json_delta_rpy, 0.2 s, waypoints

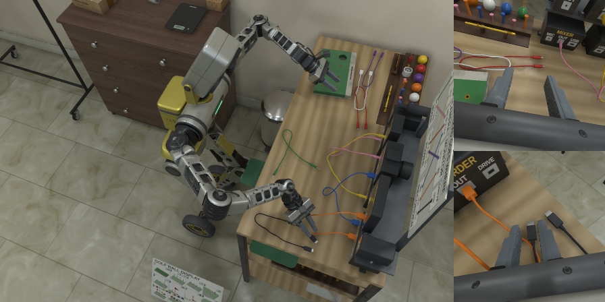R 590 -287 881, 65 -35 -67, -47 -88 0, 24. L 513 347 1006, 82 -2 -57, -2 -100 0, 45. Base. Camera 582 -847 2292, -26 47 -84, 93 37 -7

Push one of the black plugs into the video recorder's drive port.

{"right": {"position": {"x": 9.2, "y": -6.1, "z": -43.5}, "rotation": {"roll": 0.0, "pitch": 0.0, "yaw": -2.5}}, "left": {"position": {"x": -0.5, "y": 0.0, "z": -0.2}}}
